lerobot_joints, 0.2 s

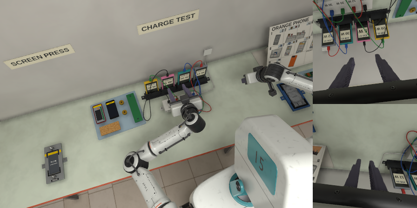R joints 101 78 -97 116 73 -77 54, 490 -403 191, 42 -11 -90, 25 97 0, 24. L joints 67 11 -65 112 14 -96 64, 566 -32 286, 86 -16 -48, 18 98 -1, 60. Torso joints 391. Base. Camera 105 226 1215, 42 -13 -90, -44 -90 -7
{"right_j1.pos": 100.9, "right_j2.pos": 78.4, "right_j3.pos": -96.6, "right_j4.pos": 115.9, "right_j5.pos": 73.0, "right_j6.pos": -76.9, "right_j7.pos": 53.7, "right_grip.pos": 19, "left_j1.pos": 67.1, "left_j2.pos": 10.8, "left_j3.pos": -65.3, "left_j4.pos": 112.0, "left_j5.pos": 13.9, "left_j6.pos": -95.9, "left_j7.pos": 64.3, "left_grip.pos": 47, "t1.pos": 390.9, "forward.pos": 0.0, "left.pos": 0.0, "turn_left.pos": 0.0}

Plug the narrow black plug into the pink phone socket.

{"done": true}
